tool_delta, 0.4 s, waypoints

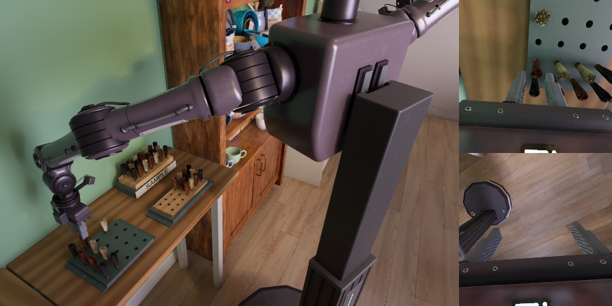R 609 348 1156, 0 100 0, 79 0 61, 110. L -457 743 654, 0 100 0, 87 0 -50, 29. Base. Camera 839, 0 56 83, 100 -1 0

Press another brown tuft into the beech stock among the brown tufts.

R500500500500500500500 L501501501 B500500500
